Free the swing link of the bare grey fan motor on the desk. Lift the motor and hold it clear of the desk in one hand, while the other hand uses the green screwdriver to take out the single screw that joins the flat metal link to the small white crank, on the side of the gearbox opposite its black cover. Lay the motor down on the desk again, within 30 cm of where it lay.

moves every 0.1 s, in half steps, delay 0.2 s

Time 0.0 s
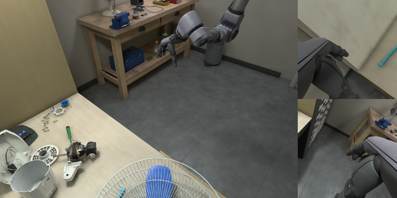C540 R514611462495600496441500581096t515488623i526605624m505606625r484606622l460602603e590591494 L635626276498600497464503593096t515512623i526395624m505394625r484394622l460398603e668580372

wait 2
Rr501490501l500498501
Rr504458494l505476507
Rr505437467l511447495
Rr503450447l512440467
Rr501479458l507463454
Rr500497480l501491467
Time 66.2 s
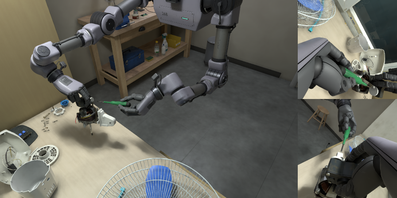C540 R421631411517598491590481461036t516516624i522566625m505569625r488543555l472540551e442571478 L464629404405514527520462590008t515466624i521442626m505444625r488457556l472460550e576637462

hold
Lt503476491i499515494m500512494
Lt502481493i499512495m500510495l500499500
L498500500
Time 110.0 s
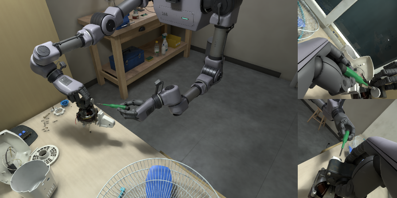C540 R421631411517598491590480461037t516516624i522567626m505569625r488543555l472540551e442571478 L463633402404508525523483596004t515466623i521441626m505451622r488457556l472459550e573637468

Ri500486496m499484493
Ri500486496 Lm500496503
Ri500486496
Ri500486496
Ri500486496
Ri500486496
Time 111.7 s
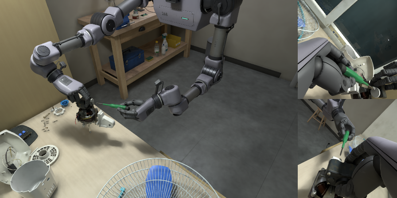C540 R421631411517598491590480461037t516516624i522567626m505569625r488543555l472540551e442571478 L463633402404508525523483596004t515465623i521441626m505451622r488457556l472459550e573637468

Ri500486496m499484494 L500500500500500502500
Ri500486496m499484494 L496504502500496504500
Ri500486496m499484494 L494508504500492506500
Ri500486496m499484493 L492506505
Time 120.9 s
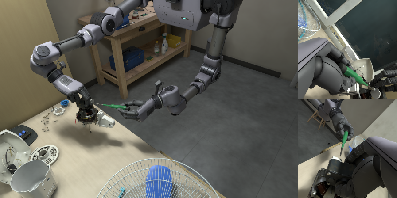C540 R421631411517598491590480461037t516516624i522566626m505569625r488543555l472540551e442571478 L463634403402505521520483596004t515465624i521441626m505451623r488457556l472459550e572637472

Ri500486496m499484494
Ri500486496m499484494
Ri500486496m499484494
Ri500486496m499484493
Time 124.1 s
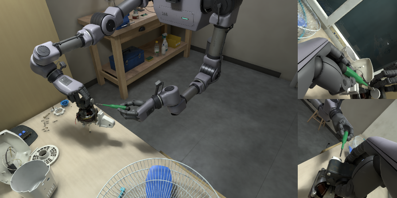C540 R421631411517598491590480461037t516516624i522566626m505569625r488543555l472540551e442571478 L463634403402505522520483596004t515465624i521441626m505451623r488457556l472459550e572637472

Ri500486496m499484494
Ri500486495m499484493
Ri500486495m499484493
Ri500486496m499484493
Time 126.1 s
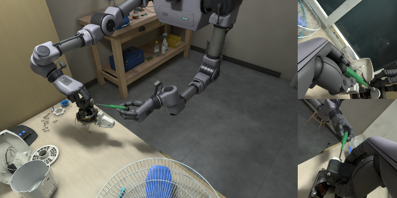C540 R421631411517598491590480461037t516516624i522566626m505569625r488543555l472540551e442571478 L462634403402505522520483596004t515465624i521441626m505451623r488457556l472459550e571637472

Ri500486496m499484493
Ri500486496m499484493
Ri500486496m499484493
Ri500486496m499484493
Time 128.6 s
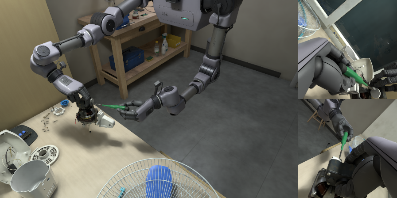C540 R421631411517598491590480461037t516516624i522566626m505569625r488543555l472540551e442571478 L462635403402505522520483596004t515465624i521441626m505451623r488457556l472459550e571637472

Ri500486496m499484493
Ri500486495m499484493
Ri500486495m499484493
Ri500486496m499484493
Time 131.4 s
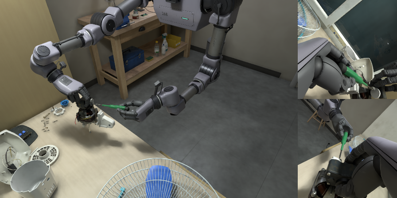C540 R421631411517598491590480461037t516516624i522566626m505569625r488543555l472540551e442571478 L462635403402505522520483596004t515465624i521441626m505451623r488457556l472459550e571637472

Ri500486495m499484493 Lt504485495
Ri500486495m499484493
Ri500486496m499484493
Ri500486496m499484493
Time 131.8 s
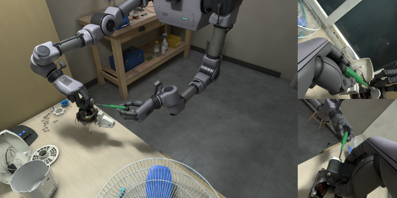C540 R421631411517598491590480461037t516516624i522566626m505569625r488543555l472540551e442571478 L462635403402505522520483596004t516465624i521441626m505451623r488457556l472459550e571637472

Ri500486496m499484493
Ri500486496m499484493
Ri500486496m499484493
Ri500486495m499484493
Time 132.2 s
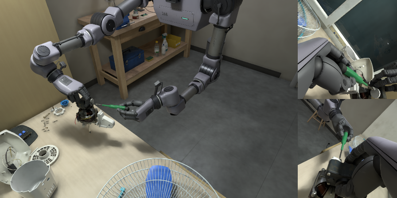C540 R421631411517598491590480461037t516516624i522566626m505569625r488543555l472540551e442571478 L462634403402505522520483596004t516465624i521441626m505451623r488457556l472459550e571637472

Ri500486495m499484493
Ri500486495m499484493
Ri500486496m499484493
Ri500486496m499484493 L498498498500498502500
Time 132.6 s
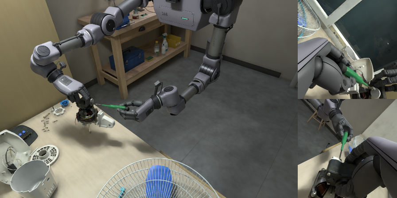C540 R421631411517598491590480461037t516515624i522566625m505569625r488543555l472540551e442571478 L462634403402505522520483596004t516465624i521441626m505451623r488457556l472459550e571637472

Ri500486496m499484493 L496498498
Ri500486496m499484493 L496500500500500502500
Ri500486496m499484493 L496498500
Ri500486496m499484493 L494498500
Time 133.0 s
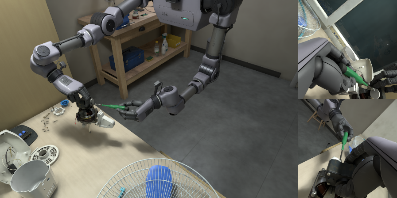C540 R421631411517598491590480461037t516516624i522566626m505569625r488543555l472540551e442571478 L462634403402504521520483596004t516465624i521441626m505451623r488457556l472459550e570637473

Ri500486496m499484494 L492498499
Ri500486496m499484494 L492500499
Ri500486495m499484493 L492500501
Rt503533491i500486496m499484493 L490500503t502484494
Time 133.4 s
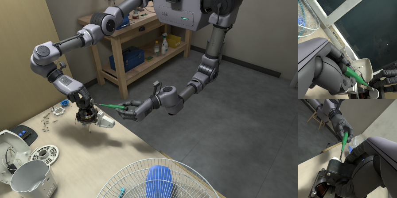C540 R421631411517598491590480461037t515515624i522566626m505569626r488543555l472540551e442571478 L461634403402503521520483596004t516465624i521441626m505451622r488457556l472459550e569637473

Ri500487496m499484493 L488498503t503481493i498521490m500498502
Rt504534491i500488496m499485494 L488498501t503478491i498523489m500499501
Ri500488496m499485494 L488498503512500497500t504477490i498524488m500500501
Rt505535491i500489496m499486494 L490498503529500492500i498524489
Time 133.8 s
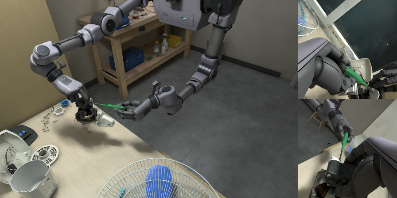C540 R420631411517598491590481461037t514514624i522565625m505568625r488543555l472540551e442571478 L460634404402503521520483596004t515465624i521441626m505451622r488457556l472459550e568637474

Ri500490497m499486494 L494498500539500489500
Rt507536491i500491497m499486494 L496500498547500486500
Ri500491497m499486494 L494500500559500483500
Ri500491497m499486494 L494498500567498480500
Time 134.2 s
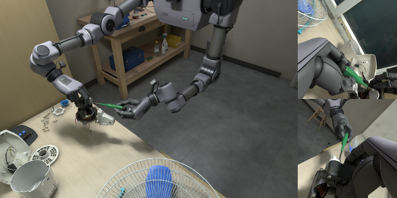C540 R420631411517598491590481461037t513513624i522564625m505567625r488543555l472540551e442571478 L459634404403505522518456588003t514465623i521441626m505451623r488457556l472459550e571637467

Ri500491497m499487494 L496498500569498480500
Ri500491497m499487494 L496496498571500480500
Ri500490497m499487494 L494496499569500480500t507478491m500502499
Ri500490497m499487494 L494496500569500480500
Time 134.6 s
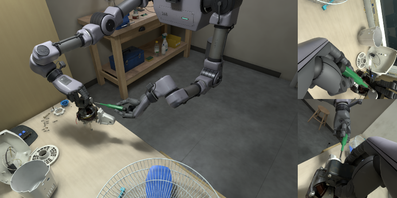C540 R420631411517598491590481461037t515513624i522564625m505567625r488543555l472540551e442571478 L459634404403507523507417555003t512464623i521442626m505450623r488457556l472459550e568636455

Ri500490497m499487494 L494496502571500480500
Ri500490497m499487494 L494496500571500480500t509478492
Ri500490497m499487494 L494496499569500480500
Ri500490497m499487494 L494496499571500480500
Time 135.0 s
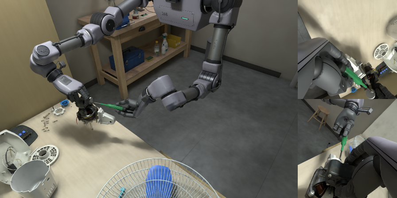C540 R420631411517598491590481461037t515513624i522564625m505567625r488543555l472540551e442571478 L459634405404508526494400506003t512464623i521442626m505450623r488457556l472459550e563632442

Ri500490497m499487494 L492496501571500482500t510477491
Ri500490497m499487494 L492496501571500482500
Ri500491497m499487494 L494496500571500480500
Ri500491497m499487494 L494498499569498480500
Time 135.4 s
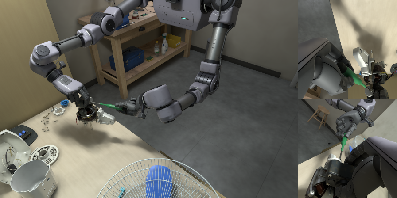C540 R420631411517598491590481461037t515513624i522564625m505567625r488543555l472540551e442571478 L459634404405507530480413456003t513465623i521442626m505450623r488457556l472459550e556626433

Ri500490497m499487494 L492498499569498482500
Ri500490497m499487494 L492498501571498482500
Ri500490497m499487494 L492496501571500480500
Ri500491497m499487494 L492498501573500480500t511477490i498524488m500501500
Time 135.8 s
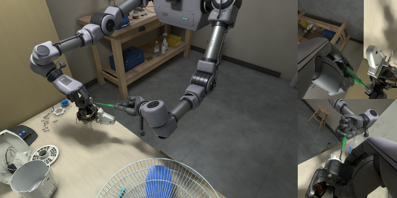C540 R420631411517598491590481461037t515513624i522564625m505567625r488543555l472540551e442571478 L459633404405504531471449419003t513465623i521442626m505451622r488457556l472459550e550621427

Ri500491497m499487494 L492498499571498482500
Ri500491497m499487494 L492498499569498482500
Rt506536490i500490497m499487494 L492500501571498480500i498523489
Rt506536491i500491498m499487495 L492500501569498480500
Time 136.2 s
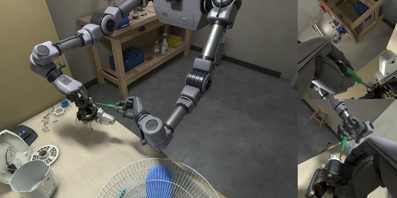C540 R420631411517598491590481461037t515513625i522564625m505567625r488543555l472540551e442571478 L459633404405501533467502405004t514465623i521442625m505451622r488457556l472459550e544616423

Ri500491498m499487495 L492500501569498482500
Ri500490497m499487494 L492500501571498482500
Rt504536491i500490497m499487494 L492500501571498480500
Ri500490497m499487494 L492500501571498480500
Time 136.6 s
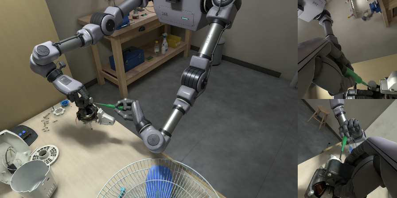C540 R420631411517598491590481461037t517513625i522564625m505567625r488543555l472540551e442571478 L459633403405498531472553420004t514466623i521442625m505451622r488457556l472459550e539614423

Ri500491497m499488494 L492502501573498480500
Ri500490497m499487494 L492502501571498480500
Ri500491497m499487494 L492500503571498480500
Ri500491497m499488494 L492502503571496482500
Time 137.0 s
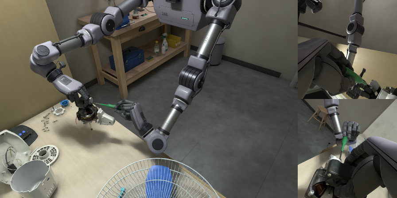C540 R420631411517598491590481461037t516513625i522564625m505567625r488543555l472540551e442571478 L459633403404497529484589458004t515466623i521442625m505451622r488457556l472459550e539619430

Ri500491497m499488494 L492502503573496482500
Ri501491497m499488494 L492502503571498482500
Ri501491497m499488494 L492500503571498480500
Ri501491498m499487495 L494500502557498485500
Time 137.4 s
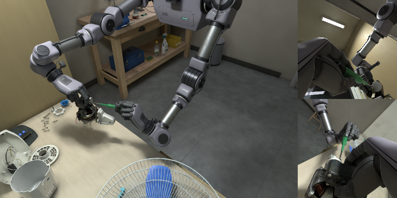C540 R420631411517598491590481461037t516513625i522564625m505567625r488543555l472540551e442571478 L459634403404496526498600508004t515466623i521442625m505451622r488457556l472459550e545628446

Ri501491498m499488495 L494500502532498493500
Ri500491497m499487494 L492500501510498497500
Ri500491497m499487494
Ri501491497m499487494
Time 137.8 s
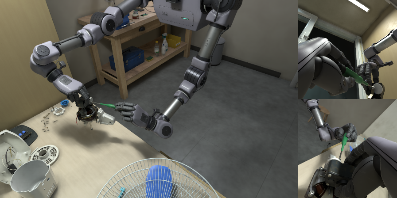C540 R420631411517598491590481461037t516513625i522564625m505567625r488543555l472540551e442571478 L459634403403496524505594533004t515466623i521442625m505451622r488457556l472459550e549632454

Ri501491497m499487494
Ri501491497m499487494 L496498500
Ri501491497m499487494 L500498498
Ri500491497m499487494 L506500498
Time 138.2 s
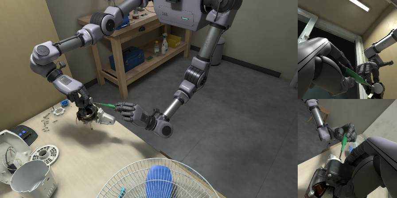C540 R420631411517598491590481461037t516513625i522564625m505567625r488543555l472540551e442571478 L459634403403496524505594533004t515466623i521442625m505451622r488457556l472459550e550632455

Rt504536490i500490497m499487494 L510500497
Ri500489497m499487494 L510498497478500506500t509476490i498524488m500499501
Rt502534490i500487496m499486494 L508498495441500517500t506479492i498522490m500496502
Rt501533491i500486496m499485494 L505496494414502523500t502482494i498520492m500494503
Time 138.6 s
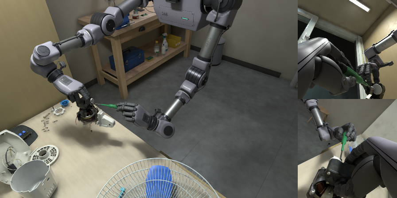C540 R421631411517598491590480461037t518516624i522567626m505568625r488543555l472540551e442571478 L462634403403496524503596527004t519466624i521441626m505452622r488457556l472459550e550632453

Ri500486496m499485494 L501496494404502526500t500480493i498520491m500505496
Ri500486496m499485494 L500496498406504526500t501477491i498522490m500508494
Rt501533491i500486496m499485494 L500496500406504524500t503475490m500508495
Rt501533491i500486496m499485494 L500496500404504524500t503472489i498524489m500505498
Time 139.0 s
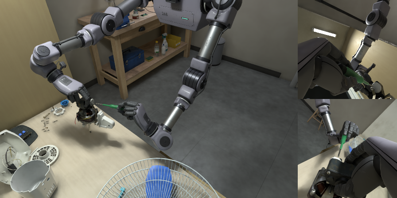C540 R421631411517598491590480461037t517516624i522567626m505569625r488543555l472540551e442572478 L462633402404496528485591461004t518467624i521442625m505452621r488457556l472459550e543622433

Ri500486496m499484494 L502498500402504526500i498525489m500502500
Ri500486496m499484494 L502498500404504526500
Rt501533491i500486496m499484494 L500498500404502526500
Ri500485495m499484493 L500498500404502526500
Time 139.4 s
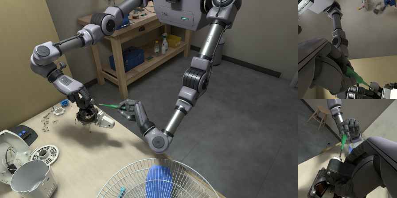C540 R421631411517598491590480461037t517516624i522567626m505569626r488543555l472540551e442572478 L462633403405499531471538412003t517466624i521441626m505454621r488457556l472459550e543616424

Ri500485495m499484493 L500500502404502524500
Ri500486495m499484493 L500500502404502524500
Rt501533491i500486496m499484494 L500500502406502526500
Ri500486496m499484494 L500500500406504526500
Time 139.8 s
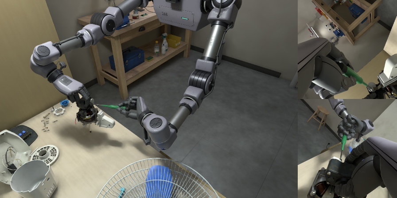C540 R421631411517598491590480461037t516516624i522566626m505569625r488543555l472540551e442571478 L462633403405504531469464412003t517466624i521441626m505454621r488457556l472459550e551621426

Ri500486496m499484494 L500500500406502526500
Ri500486496m499484493 L500500500404502526500t503473489i498526487m500501500
Ri500486496m499484493 L500500502406502526500
Ri500486496m499484493 L498500500406502526500
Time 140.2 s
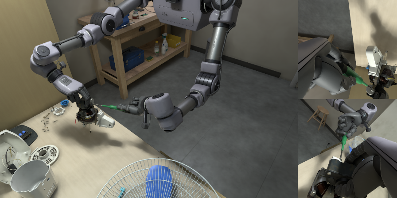C540 R421631411517598491590480461037t516516624i522567626m505569626r488543555l472540551e442571478 L463634403405507529481410460003t517466624i521441626m505454621r488457556l472459550e560627433

Ri500486496m499484493 L498500500406502526500
Ri500486496m499484493 L498500500406502526500
Ri500486496m499484493 L500500500408502526500
Ri500486495m499484493 L498500498408502528500
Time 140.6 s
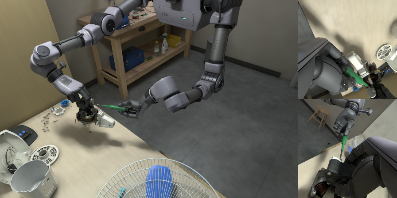C540 R421631411517598491590480461037t516516624i522567626m505569626r488543555l472540551e442571478 L463634403404508526500405531003t516466624i521442626m505454622r488457556l472459550e569634447

Ri500486495m499484493 L498502498408502528500
Ri500486496m499484493 L498502498418500525500t503473489i498526487m500500501
Ri500486496m499484494 L498502498439498519500
Ri500486496m499484494 L498502498457498514500
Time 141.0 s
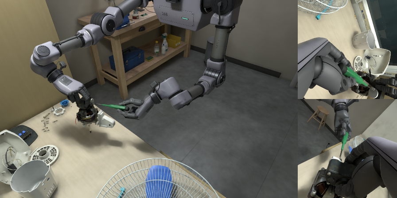C540 R421631411517598491590480461037t516516624i522566626m505569625r488543555l472540551e442571478 L463634403403506523517448584003t515466624i521442626m505454622r488457556l472459550e575637463

Ri500486496m499484494 L498500498461500513500
Ri500486496m499484493 L498502498463500513500t504476491i498524489m500499500
Ri500486496m499484493 L498502498477498508500t505473489i498526488m500501500
Ri500486496m499484493 L498502498490498503500
